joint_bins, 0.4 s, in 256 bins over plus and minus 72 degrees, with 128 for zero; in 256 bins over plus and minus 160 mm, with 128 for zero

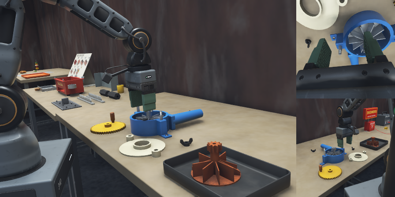R joints -14 8 119 0 53 -10, 420 88 103, 0 0 -100, -40 91 0, 66. Torso joints 412. Base. Camera 353 -709 279, 10 98 -20, 99 -12 -8

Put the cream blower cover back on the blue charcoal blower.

148 123 144 128 117 108 178 128 128 128 128
